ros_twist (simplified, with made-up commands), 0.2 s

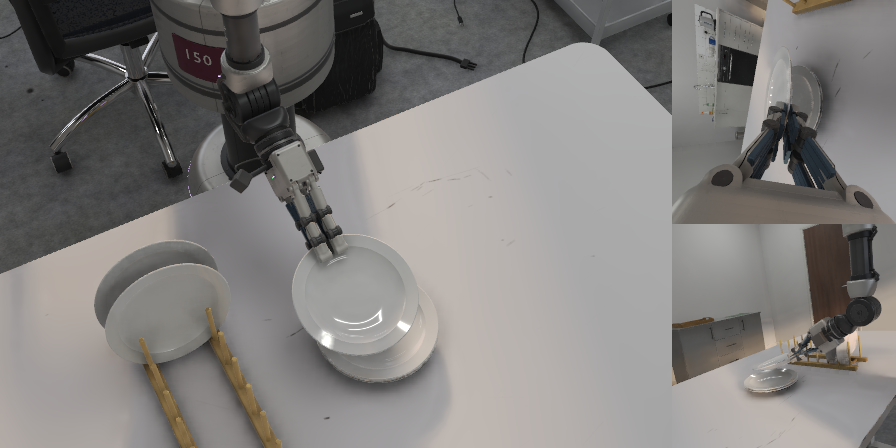R 492 329 115, 58 65 -49, -30 -39 -87, 6. Camera 1203 591 1227, -55 -19 -81, -31 95 -2

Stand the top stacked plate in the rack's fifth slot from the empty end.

twist: {linear: {x: 0.098, y: -0.048, z: 0.178}, angular: {x: -0.54, y: 0.21, z: -0.18}}
gripper: {position: 0.000}
